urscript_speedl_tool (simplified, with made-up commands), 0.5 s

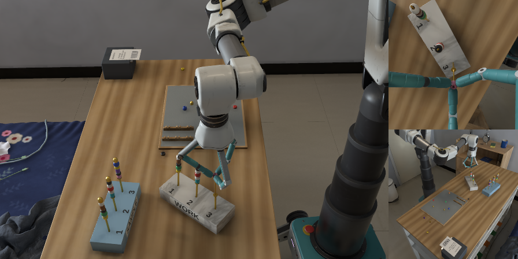R 23 786 690, 1 100 0, 99 -1 -16, 8, tips 0 -10 167, 10 6 167, -9 4 167. Base. Camera 1729, -2 66 75, 100 4 0

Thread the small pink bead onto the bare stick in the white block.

speedl(in_tool([0.001, 0.001, 0.024, 0.00, 0.00, 0.00]), a=5)
rq_move(255)
set_thumb([0.000, 0.000, 0.000])
set_index([0.000, 0.000, 0.000])
set_middle([0.000, 0.000, 0.000])
set_base([0.000, 0.000, 0.000])
